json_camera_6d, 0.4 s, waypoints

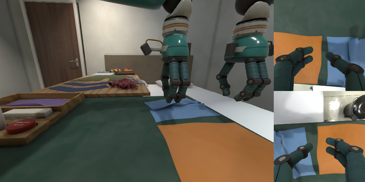R 280 6 298, 0 97 23, 8 23 -97, 28, tips 0 -23 145, 12 22 147, -12 22 146. L 91 10 286, 0 97 23, -9 -22 97, 28, tips 0 23 146, 12 -22 147, -12 -22 147. Base. Head 0 15. Camera 984, 0 -97 -26
{"right": {"position": [0.280, 0.006, 0.298], "rotation": [0.997, -0.021, 0.079, 0.082, 0.233, -0.969], "gripper": 0.028, "thumb": [0.000, -0.023, 0.145], "index": [0.012, 0.022, 0.147], "middle": [-0.012, 0.022, 0.146]}, "left": {"position": [0.091, 0.010, 0.286], "rotation": [-0.996, 0.016, -0.086, -0.088, -0.224, 0.971], "gripper": 0.028, "thumb": [0.000, 0.023, 0.146], "index": [0.012, -0.022, 0.147], "middle": [-0.012, -0.022, 0.147]}, "base": [0.000, 0.000, 0.000], "head": [-0.001, 0.262]}

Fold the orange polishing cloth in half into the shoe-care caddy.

{"right": {"position": [0.280, 0.006, 0.298], "rotation": [0.997, -0.021, 0.079, 0.082, 0.233, -0.969], "gripper": 0.028, "thumb": [0.000, -0.024, 0.145], "index": [0.012, 0.022, 0.147], "middle": [-0.012, 0.023, 0.147]}, "left": {"position": [0.091, 0.010, 0.286], "rotation": [-0.996, 0.016, -0.086, -0.088, -0.224, 0.971], "gripper": 0.027, "thumb": [0.000, 0.023, 0.146], "index": [0.012, -0.022, 0.147], "middle": [-0.012, -0.022, 0.147]}, "base": [-0.035, -0.003, 0.000], "head": [-0.001, 0.263]}
